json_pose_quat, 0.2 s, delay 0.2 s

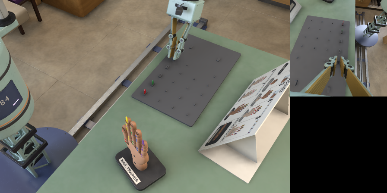R 506 588 53, -1 -38 -93, -100 2 0, 14. Base. Camera 972 -275 968, -37 51 -78, 84 55 -5
{"arm": {"position": [0.506, 0.588, 0.053], "rotation": [0.137, 0.687, -0.701, 0.134], "gripper": 0.014}, "base": [0.000, 0.000, 0.000]}

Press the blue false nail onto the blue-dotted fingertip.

{"arm": {"position": [0.506, 0.588, 0.052], "rotation": [0.134, 0.687, -0.702, 0.135], "gripper": 0.000}}
